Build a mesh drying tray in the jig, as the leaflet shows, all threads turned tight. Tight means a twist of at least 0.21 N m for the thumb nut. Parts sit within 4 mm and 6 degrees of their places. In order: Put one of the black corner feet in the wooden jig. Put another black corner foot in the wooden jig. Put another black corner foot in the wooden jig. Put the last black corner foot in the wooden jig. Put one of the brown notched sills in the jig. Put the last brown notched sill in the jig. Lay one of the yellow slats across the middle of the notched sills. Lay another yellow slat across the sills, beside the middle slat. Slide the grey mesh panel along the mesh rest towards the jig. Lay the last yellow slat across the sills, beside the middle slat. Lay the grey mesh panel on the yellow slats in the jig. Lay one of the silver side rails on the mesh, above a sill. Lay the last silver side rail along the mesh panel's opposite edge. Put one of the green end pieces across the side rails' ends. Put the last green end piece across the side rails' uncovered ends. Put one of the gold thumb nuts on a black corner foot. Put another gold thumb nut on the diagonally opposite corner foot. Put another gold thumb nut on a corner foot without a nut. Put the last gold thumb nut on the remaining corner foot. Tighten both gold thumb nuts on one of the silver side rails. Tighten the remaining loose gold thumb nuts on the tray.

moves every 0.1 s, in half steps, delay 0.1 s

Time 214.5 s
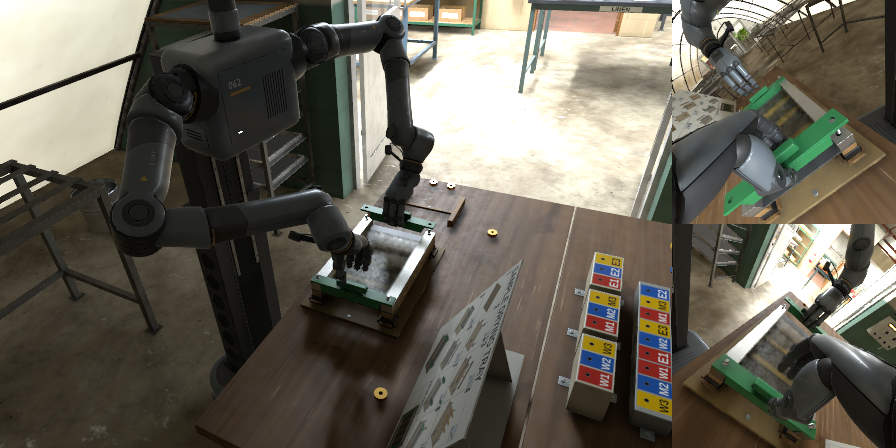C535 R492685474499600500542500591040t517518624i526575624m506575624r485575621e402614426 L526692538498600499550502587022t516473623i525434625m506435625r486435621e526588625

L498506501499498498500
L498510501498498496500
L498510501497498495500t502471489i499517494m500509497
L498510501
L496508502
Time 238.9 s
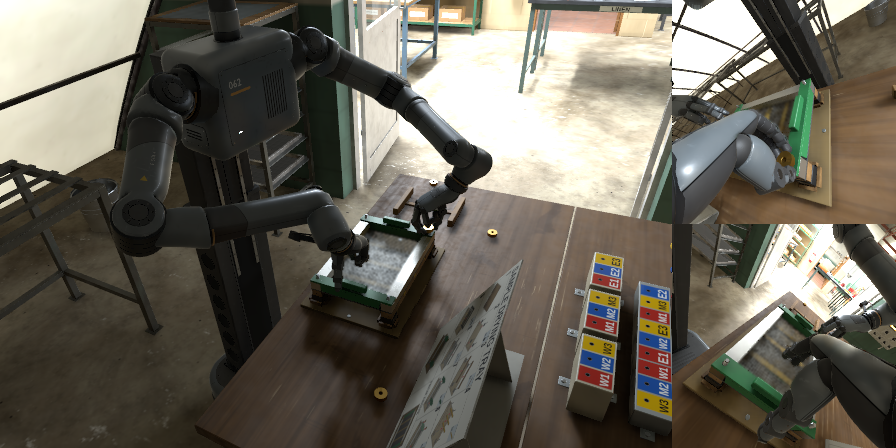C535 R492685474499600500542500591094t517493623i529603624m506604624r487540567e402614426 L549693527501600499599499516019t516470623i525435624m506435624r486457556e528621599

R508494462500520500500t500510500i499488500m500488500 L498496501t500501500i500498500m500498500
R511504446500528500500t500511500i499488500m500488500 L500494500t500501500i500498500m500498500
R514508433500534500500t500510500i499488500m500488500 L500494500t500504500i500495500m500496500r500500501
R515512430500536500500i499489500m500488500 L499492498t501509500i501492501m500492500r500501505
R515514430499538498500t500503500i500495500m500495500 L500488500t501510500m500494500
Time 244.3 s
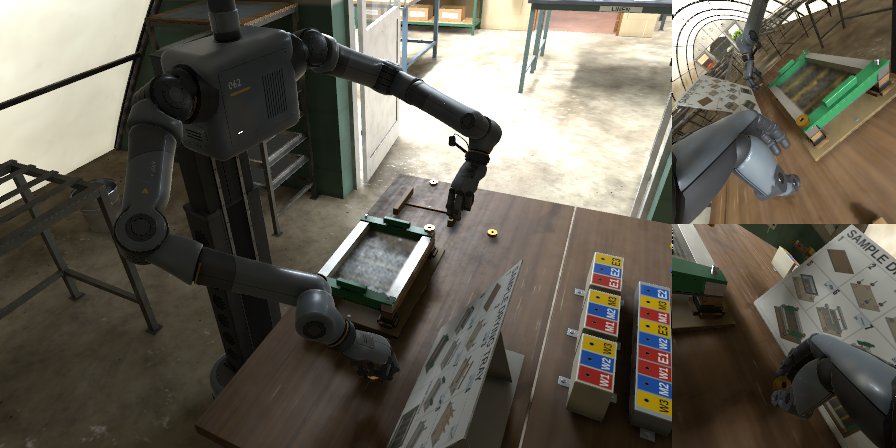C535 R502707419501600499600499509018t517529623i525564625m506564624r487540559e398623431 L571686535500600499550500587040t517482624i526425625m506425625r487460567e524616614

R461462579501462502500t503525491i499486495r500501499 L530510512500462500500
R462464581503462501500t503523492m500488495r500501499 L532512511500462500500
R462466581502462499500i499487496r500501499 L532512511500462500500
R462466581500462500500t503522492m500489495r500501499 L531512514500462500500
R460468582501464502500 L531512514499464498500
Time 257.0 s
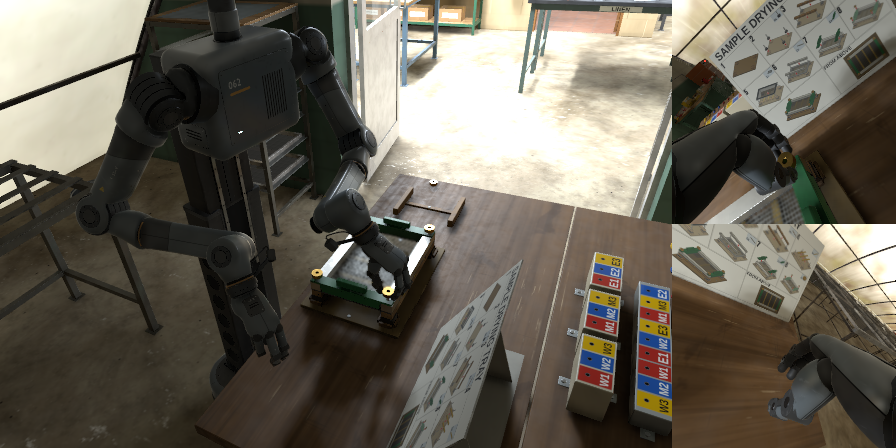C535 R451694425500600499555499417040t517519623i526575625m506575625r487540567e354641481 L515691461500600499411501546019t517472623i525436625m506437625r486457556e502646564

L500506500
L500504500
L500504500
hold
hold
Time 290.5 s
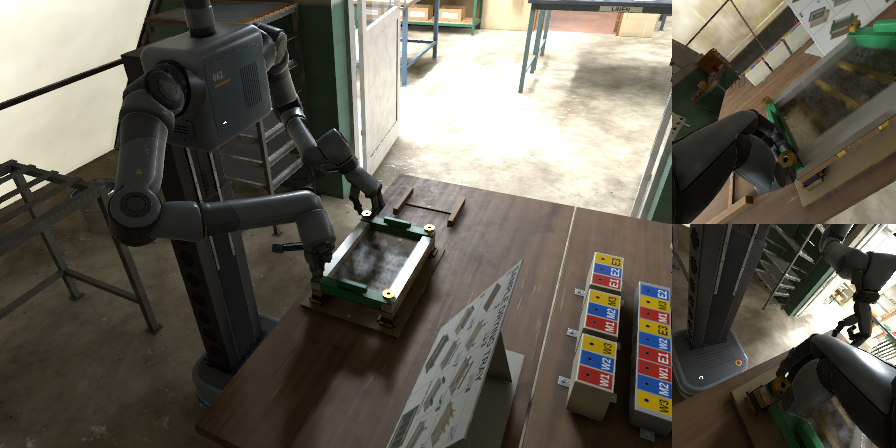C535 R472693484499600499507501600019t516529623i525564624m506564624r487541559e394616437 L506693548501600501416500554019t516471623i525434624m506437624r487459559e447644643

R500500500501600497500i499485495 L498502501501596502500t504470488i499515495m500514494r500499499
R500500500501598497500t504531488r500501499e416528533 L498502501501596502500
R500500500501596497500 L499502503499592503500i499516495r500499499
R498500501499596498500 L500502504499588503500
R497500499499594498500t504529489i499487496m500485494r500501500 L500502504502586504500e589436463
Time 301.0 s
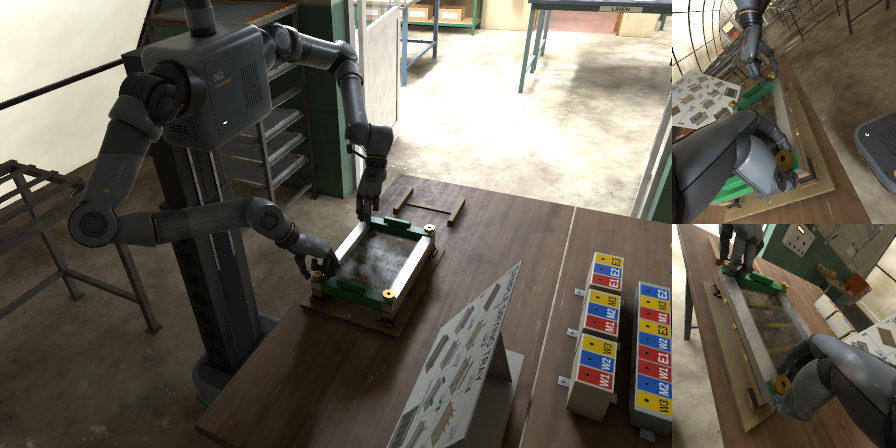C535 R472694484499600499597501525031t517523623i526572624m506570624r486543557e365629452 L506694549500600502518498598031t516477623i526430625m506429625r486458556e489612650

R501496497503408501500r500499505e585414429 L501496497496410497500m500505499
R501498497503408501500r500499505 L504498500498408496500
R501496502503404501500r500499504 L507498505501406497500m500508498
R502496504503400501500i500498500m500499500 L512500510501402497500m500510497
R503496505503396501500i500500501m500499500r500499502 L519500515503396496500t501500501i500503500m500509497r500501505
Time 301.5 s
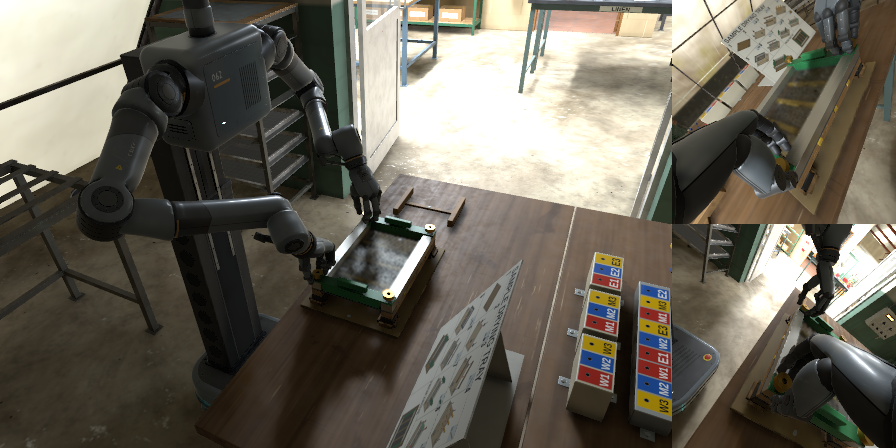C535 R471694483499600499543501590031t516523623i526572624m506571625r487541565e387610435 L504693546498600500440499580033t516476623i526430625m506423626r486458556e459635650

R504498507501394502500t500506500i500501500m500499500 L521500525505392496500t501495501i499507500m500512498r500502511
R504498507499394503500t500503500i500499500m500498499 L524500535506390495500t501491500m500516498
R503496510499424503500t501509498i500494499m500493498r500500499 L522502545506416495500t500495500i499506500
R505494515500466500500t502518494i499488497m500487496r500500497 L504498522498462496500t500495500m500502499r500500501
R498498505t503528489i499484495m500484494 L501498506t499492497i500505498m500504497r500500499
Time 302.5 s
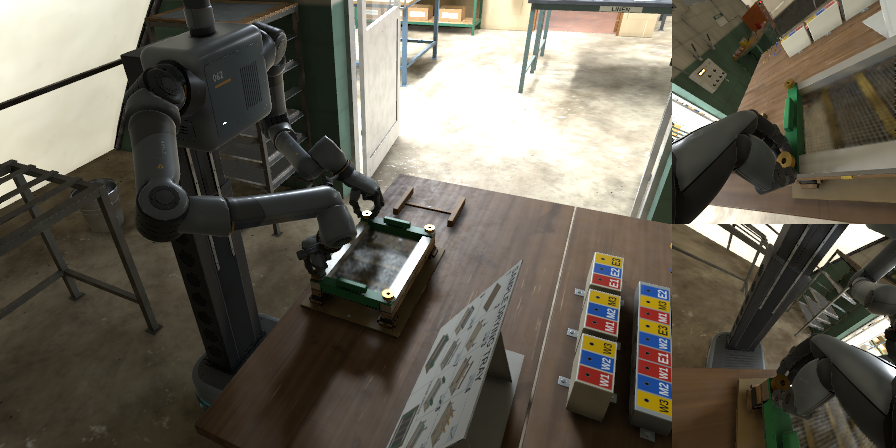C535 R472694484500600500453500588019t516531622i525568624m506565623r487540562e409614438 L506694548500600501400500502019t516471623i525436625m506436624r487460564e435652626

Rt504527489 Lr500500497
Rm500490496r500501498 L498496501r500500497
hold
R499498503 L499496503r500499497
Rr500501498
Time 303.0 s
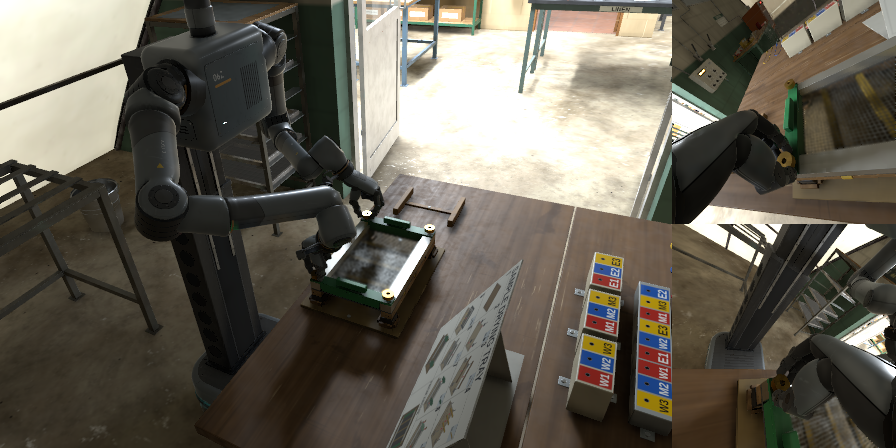C535 R472694484500600500454500589018t516531622i525567624m506564623r487541558e409614438 L506694548500600500400500503018t516471624i525436625m506436624r487459559e435652626

R499498503500498500500t505526489 L499496503
Rt504519494i499489497m500493498 Lt504475491m500511496r500499499
Rm500494498r500501499
R498500501t503518494i499490497
R498500501500514500500r500501500 L498496501500512500500t503476491i499515495m500510496r500499500e513496518
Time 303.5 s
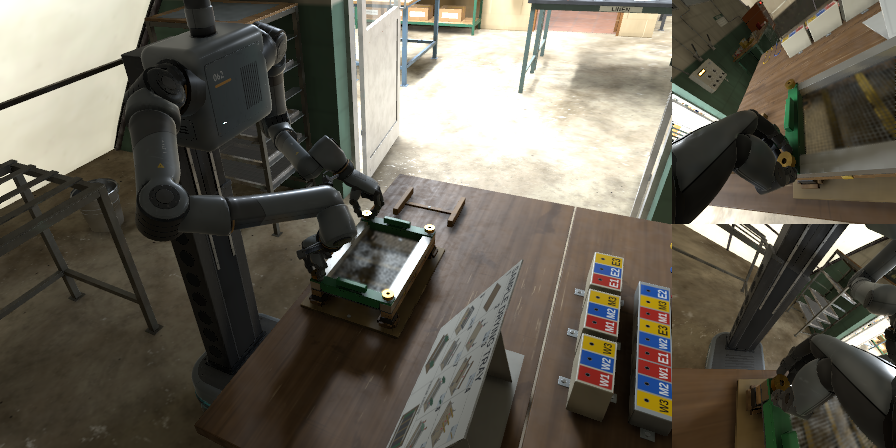C535 R472694484500600500453500588019t517530623i525567624m506565623r486542556e409614438 L506693548500600500400500503018t517471624i525436625m506436624r486458557e435652626

R498500501500554500500 L500498500500550500500
R498500501500590500500t503520493i499489497m500493497 L501498502500586500500
R498500501499604498500t503523492i499488497m500492497 L497498504498600501500e581438601
R498500501499604498500t504525490i499487496m500490496 L497498504498600501500
R500502500499602498500t504527489i499486496m500489496 L501498502499598503500
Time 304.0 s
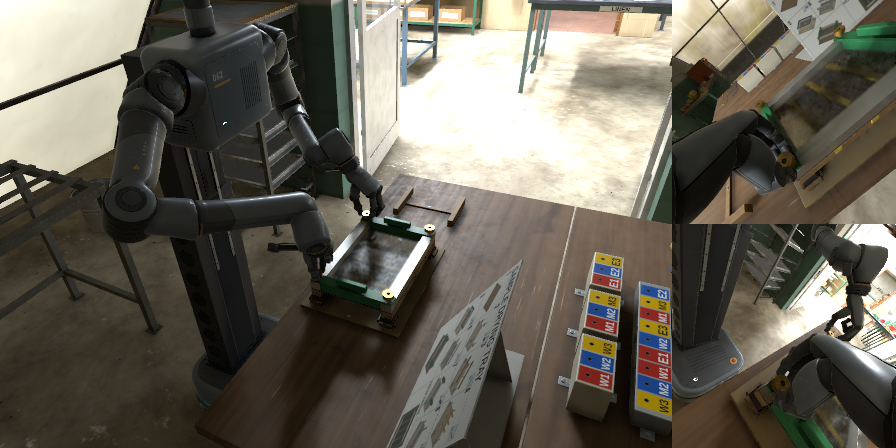C535 R472694484499600499517501598019t516531622i525567624m506565623r486543556e396612435 L506693548501600501421500561019t517471623i525436625m506436624r486457557e446644643

R501502502499602498500e411512515 L500498500499598503500
R499500503501598497500e409542536 L499498503499594503500
R499500503501594497500 L500498504499590503500
R501500502501592497500 L502498504499588503500
R500500500499592498500e425600606 L504498505501586502500
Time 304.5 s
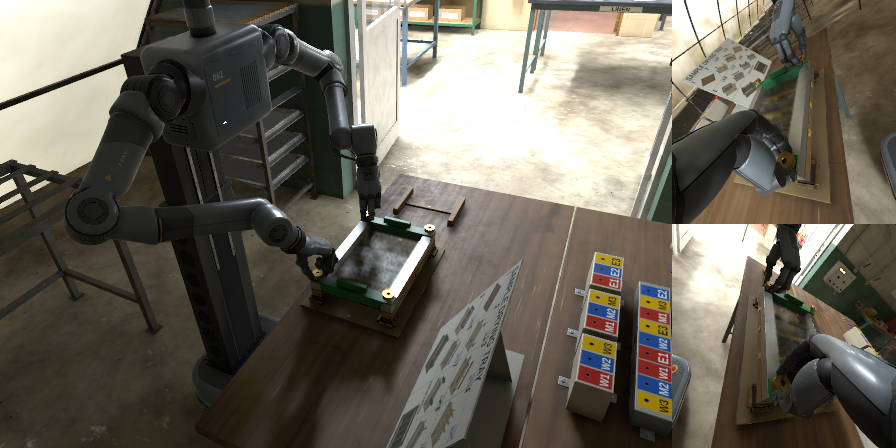C535 R472694484499600500588501547018t516531622i525567624m506565623r486543556e373618441 L506693548501600500497500600018t517471623i525436625m506436624r486457557e479619654

R499500498497596499500 L504498505501590502500t503475491i499516494e571462454
R499500498497602499500 L502498504499596503500
R499500498497606499500 L501496502499600503500
R499502498497608499500e516574646 L501496502502602504500
R499502498496608502500t503514496i499493498m500494498 L500496500502604504500t502487496i499508497m500506498
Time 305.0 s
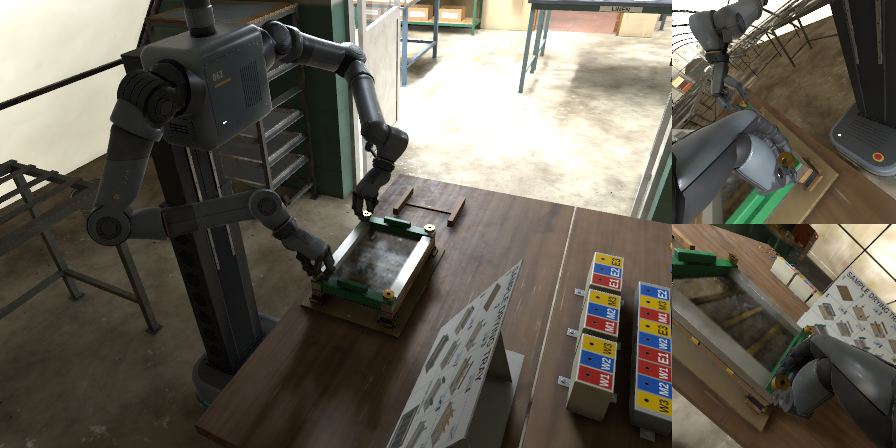C535 R472694484500600501590501457018t516531622i525567624m506565623r486543556e360644476 L506693549501600499575500566018t517471623i525436625m506436624r486457557e498610641

R496500497498608501500t499500500i500499500m500500501 L500496500501602502500t501500500i500501500m500501500
R496500497498558501500t500499500i500501500m500501500 L500496500t500501500i500499500m500499500
R499502498498472501500t500499500i500502500m500502500e484490468 L498496501502474499500t500501500i500499500m500499500
R499500498498414501500t500500499i500503500m500503500 L496498502502418499500t500501500i500498500m500498500
R497498499500396500500m500502500e453450374 L496498500502400499500t500503500i500498500m500498500
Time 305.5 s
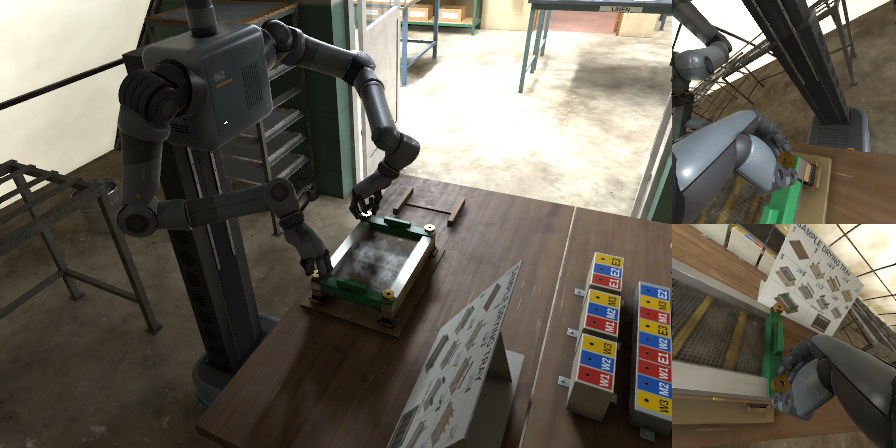C535 R472694484499600500569501428024t516527623i525569624m506566624r486543556e367652495 L506693549500600500593500536023t517473624i525434625m506433625r486457557e504613629

R500498500502392499500i500501500 L499500498500396500500t500504500i500496500m500497499
R503498501502392499500 L504502498499396498500
R504498503502394499500i500499500 L502502499499398498500
R504496503502398499500t500499501 L499500498497404499500e430526557
R501496502502402499500t500498501i500498500r500500501 L496498497497406499500m500501500
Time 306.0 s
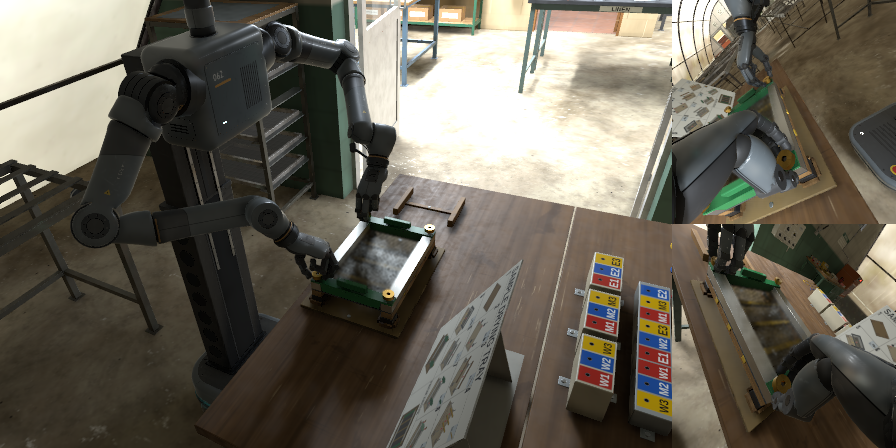C535 R472694484499600499598501518025t516527622i526570624m506568624r486543556e362634459 L507693549500600502526498597031t516477624i526430625m506430624r486457557e493610648

R500496500503406501500 L496498497497408499500r500501502e392580531
R501496497503408501500 L498496496496410497500
R502498495503406501500e587444455 L499498498498408496500t500499500r500501505
R501498497503404501500 L501498497499406498500r500501505
R502496504503400501500r500499502 L501498497499402498500r500501505
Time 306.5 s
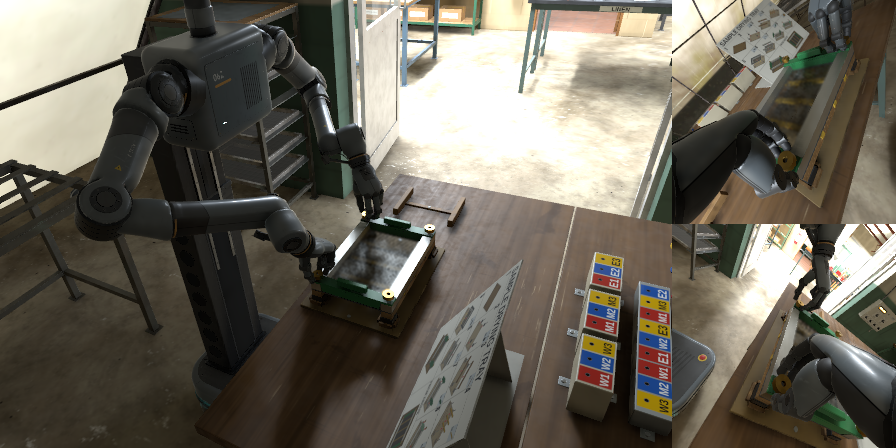C535 R472695483499600499549501587026t516526623i525568624m506568624r486543557e383611435 L506693549500600501445499583030t517477624i526430625m506430624r487458560e464631653

R500496504503396501500t501500500i500499500m500500501r500497510 L500498500499398498500t500498500i500504500r500501505
R501496502503392501500t501504500i500496500m500497501 L500498500501396497500t500495500i499507499m500506500r500501504
R501496502503396501500i500496500 L499498498501400497500i499507499m500509500e427552398
R504496503501428502500t500499500i500496500m500495500 L499498498498432496500t500496500i500502500m500504501
R502498504500470500500i500495500m500500499 L500498500499472498500i500502500
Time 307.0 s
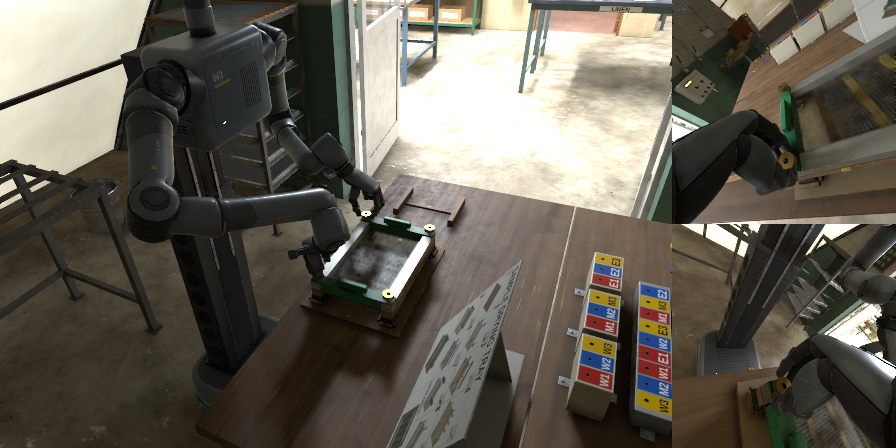C535 R472694484500600500459500591022t517527623i525565625m506566625r487540567e406614437 L506693548499600500400499508022t516473624i525434625m506436625r487460567e437651630

Rt500509498i500496499m500496498r500500499 Lt502485496i499507498m500505497r500500498
Rt502522494i499491497m500492497r500500497 Lt503477492i499512496m500509495r500500497
Rt502523494m500491497 Lm500510495
Rt502517496i499493498m500493498r500500497 Lt503478493i499514496m500511496r500500497
R501500502500502500500t502520494i499491497m500492497r500500497 L500500500500502500500i499513496r500500497
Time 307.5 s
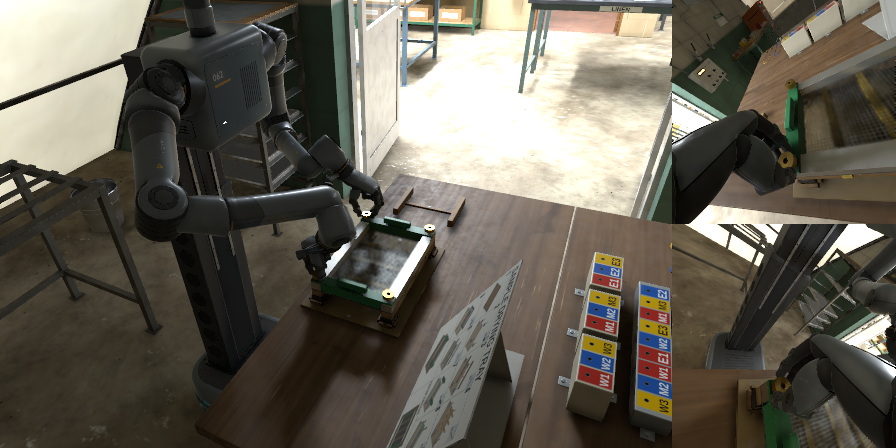C535 R472694484500600500454500589019t517528623i525564625m506564624r487540564e409614438 L506693548500600500400500503019t516471623i525435625m506436624r487460564e435652627

R499500503500536500500t503521493i499490497m500490496r500500497 L501500502500534500500r500500497
R498500501500578500500t503522493r500500497 L501500502500574500500r500500497
R500500500500600500500t503524491i499489496r500500497 L499500503500596500500t503474491i499514495m500511495r500500497e572448601
R500500500500604500500t504527490i499487495m500488495 L499500503498602501500t503471489i499516495m500512495
R500502500499604498500t504529488i499486495m500486494r500501497 L501502502498600501500t504469488i499517494m500514494r500499498
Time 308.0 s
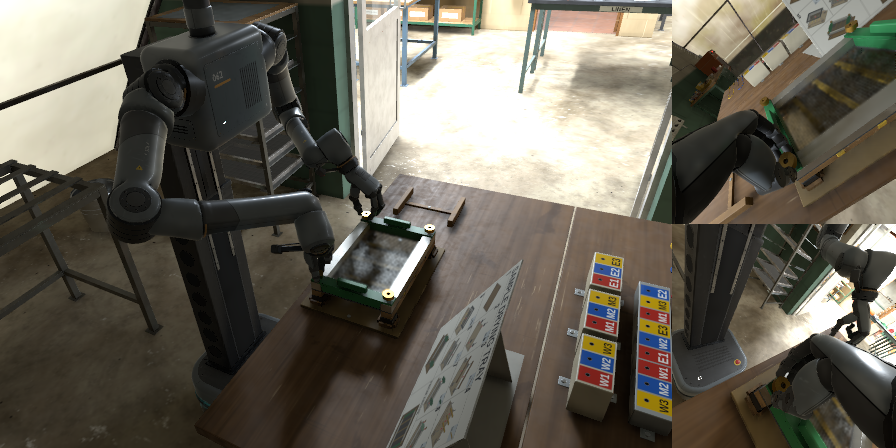C535 R472694484499600500510501600018t517529623i525564624m506564624r487540560e397613436 L506693548500600501416500555018t517471623i525435625m506437624r487460559e444646640

R500502500499602498500i499485495e415500508 L500502500499598503500
R500500500501598497500e411528528 L498502501501594502500r500499499
R500500500501594497500r500501499 L499502503499590503500r500499499
R500500500499592498500e415578571 L499502503499588503500
R499500498499596498500 L500502504501590502500t503471489i499516495m500513495r500499499
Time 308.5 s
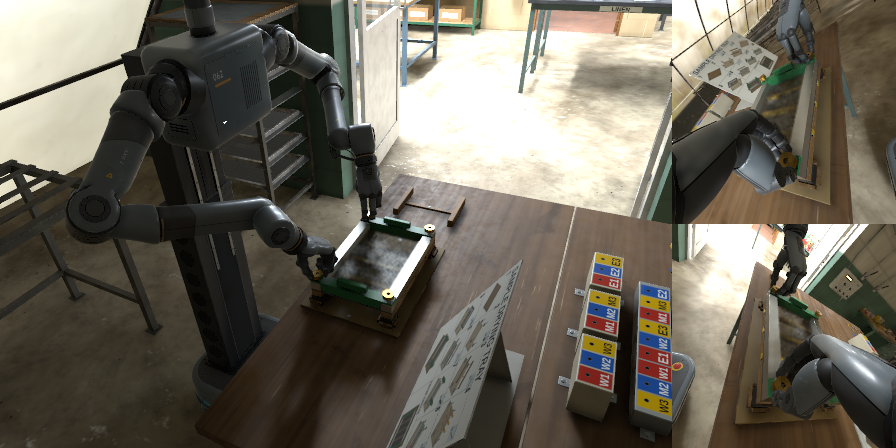C535 R472694484499600500585501553018t517529623i525564624m506564624r487542557e374617440 L506693548501600500491500600018t517471623i525436625m506437624r487458557e476621654

R498500496499598498500 L500502504501592502500e583450455
R498500496497602499500 L500502504502596504500t502472490m500512495
R498502496496606500500 L497500504500600504500t499474490m500511495
R500500500500500500500e500500500 L500500500500500500500t495476491m500509496
Li498522493
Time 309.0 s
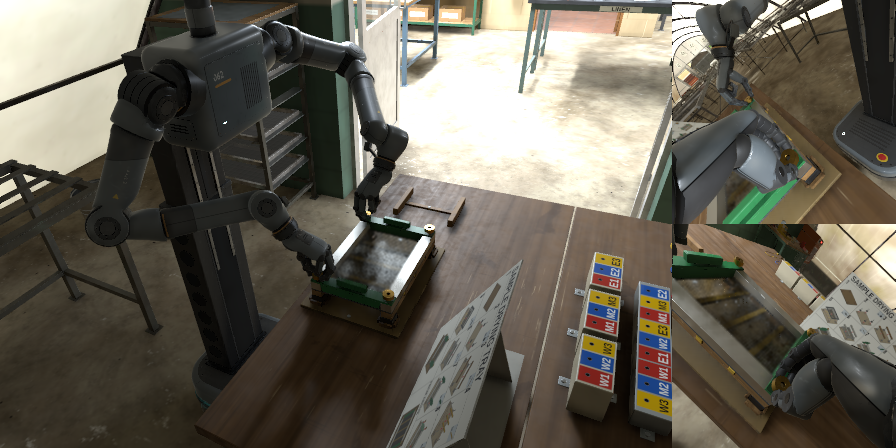C535 R472694484500600501596501471018t517529623i525564624m506564624r487542557e360643474 L507693548502600500564499577016t520469623i525431626m506440624r486457556e497610642

R495498498 L494498501t498477491
L496500502t501478492i498521493
hold
hold
L493502504501500502500t501479492i499518494m500507496
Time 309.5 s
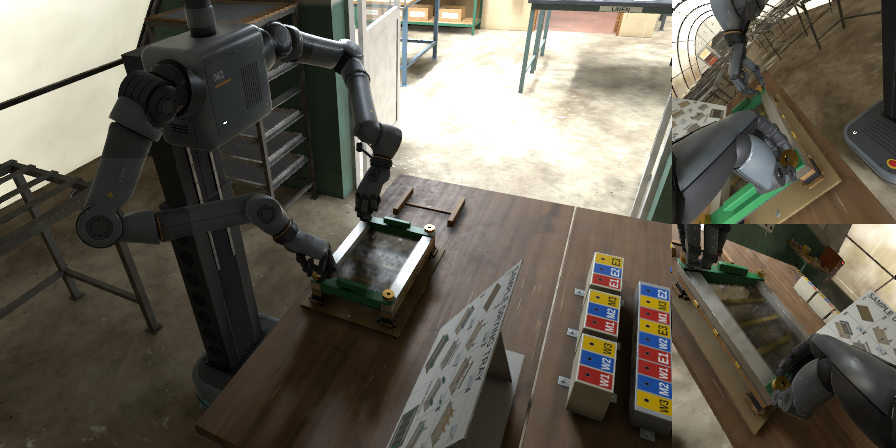C535 R472694485500600501600501491018t518529623i525564625m506564624r487542557e360638465 L507693548502600500548499588017t516469623i525432626m506439624r486457556e495609645

R499500498497500499500 L491504504500500504500t501480493m500507497
R499500498496524500500 L489504505500524504500m500506497
R497500499498560501500 L489504505501560502500t502478492i499518494
R496502497498584501500 L489504505501584502500t502477492i498519494m500507497
R496502497498590501500t502527490m500487494r500501500e525550615 L490502507501590502500m500507497
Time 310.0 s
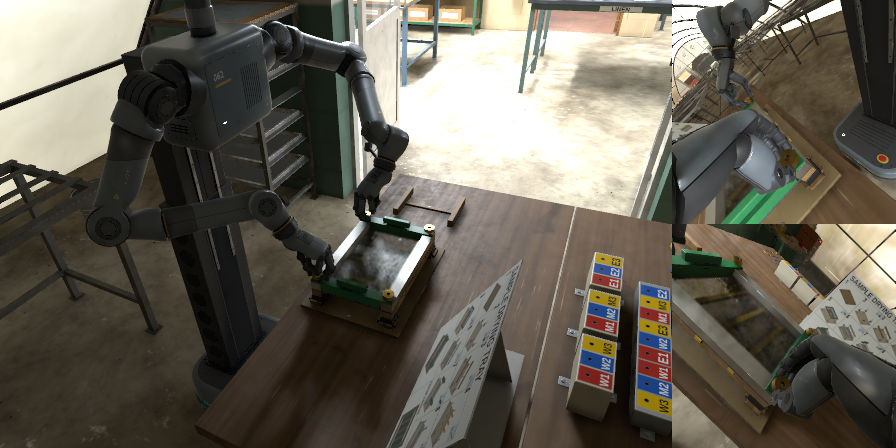C535 R472694484500600500593500463018t518529623i525564625m506563624r487542557e360644475 L507693548501600499570500571015t515468623i525432625m506441623r486457556e498610641

R496502497497590499500t501514496i499493498m500494498 L489502510504590503500t502490497i499510497m500502499
R495502498497590499500t500501500i500501500m500501500r500499500 L488502512505590502500t501502500i500501500m500497501
R495500498498540501500t500500499i500502500r500499500 L491500513504542500500t502504501i500499500m500494502
R497500499499460503500t500500499i500502500m500503500e478488451 L490502516503466501500t500503500m500492502
R496500502498410501500t500500499i500502500m500503500 L490502516503416501500t500503500i500499500m500492502
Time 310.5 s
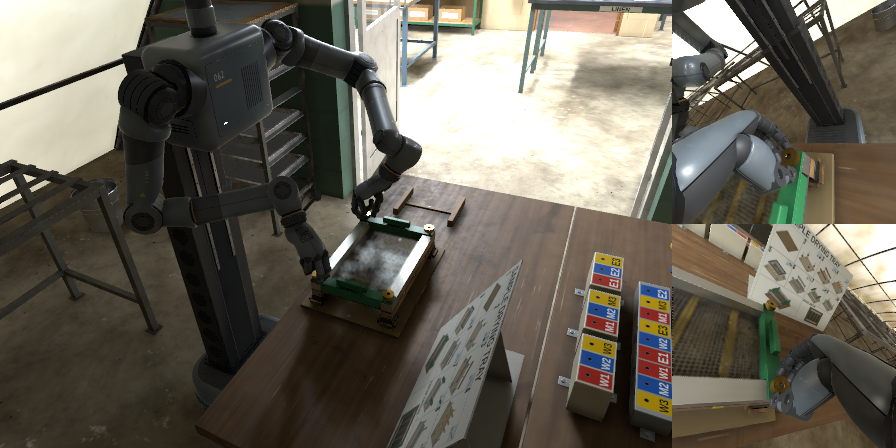C535 R472694484500600500558500418023t518526623i525566625m506564624r487542557e368653500 L507693546500600499597500522017t516470623i526430626m506444622r486457556e505613626

R497498504500394500500t500499500i500503500m500504500 L490502516504400500500t500503500i500497500m500492502
R499496503500390500500i500503500e475436354 L492502511503398501500t501503500m500494501
R501498502502392499500 L496504506502398499500i500499500m500496500
R502498504503394501500r500500501 L499504503502402499500e445500560
R502498504503398501500t499499500m500501501r500499505 L499502498500404500500e426532554
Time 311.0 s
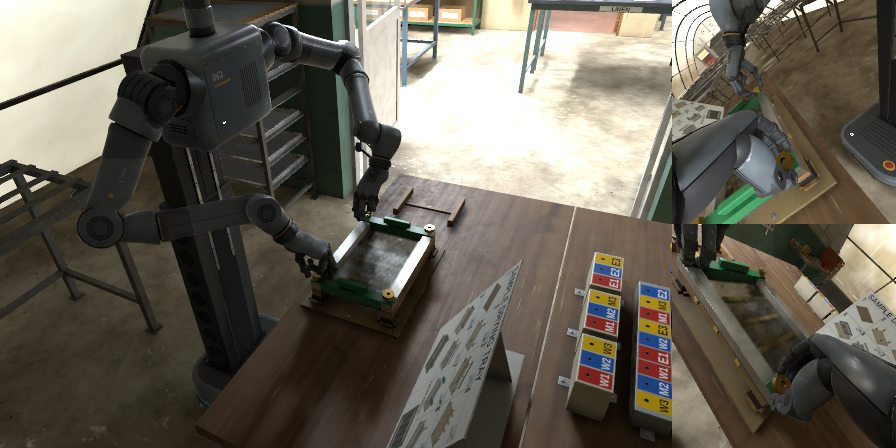C535 R472694484499600499600501501028t518525623i526570625m506568624r487542557e361639466 L506694549500600501541499591029t516475623i526427626m506431624r486457556e495610645

R500498500503402501500 L500500496497408499500m500503499
R499496498503406501500r500499506 L498500496499410498500e392582526
R500496496501408502500t500500501r500500505e586416431 L499498498499410498500m500503499
R500498496501406502500r500500504 L500498500498406496500t500499500m500503499
R499498498503404501500r500500503 L503498501500404496500
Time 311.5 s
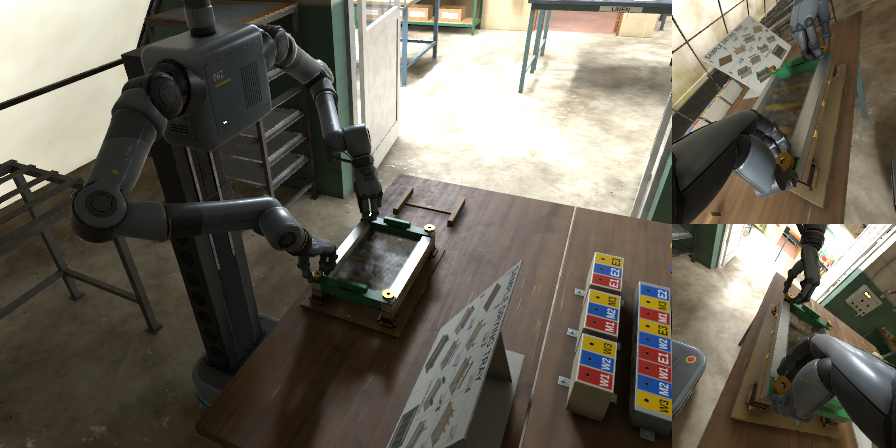C535 R472695484499600498561502579029t517524623i526570625m506569625r487540565e379614437 L506694548499600500459499591029t517475623i526428626m506433623r486457556e470626654

R501496502503400501500 L502498504501402497500m500503499
R501496502503396501500t500503500i500498500m500498500 L502498504502398499500t500500501i499507499m500498501r500502510
R501496502504394503500t500506500i500495500m500495500 L502498504502396499500t500497501i499510499e404566400
R501496502502396504500m500495500 L501500502501400497500t500496500m500497501
R501496502501432502500t499500500i500495500m500495500 L501498502503434496500t500495500i500502500r500500503
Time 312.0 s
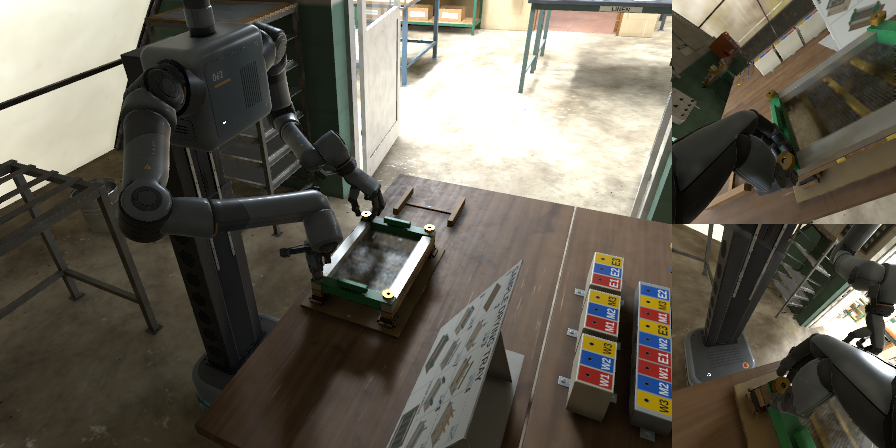C535 R472694484500600499472501596023t517526624i525567625m506566625r487540567e402613436 L506694548499600499403499524024t517474624i525434625m506431624r487460565e439648636

Ri500495500m500500499 L500498504502472499500t500498500
R499498503500496500500t500512497i500495499m500496498r500500499 Lt501490497i499507498m500505499r500500499
Rt503525492i499490497m500491496r500500497 Lt503479493i499514496m500510497r500500497
Rt504536486i499486494m500485494 Lt503477492i499516495m500511497
Rt504533487i499485494r500500497 L501500502t503475491i499518494m500510497r500500497
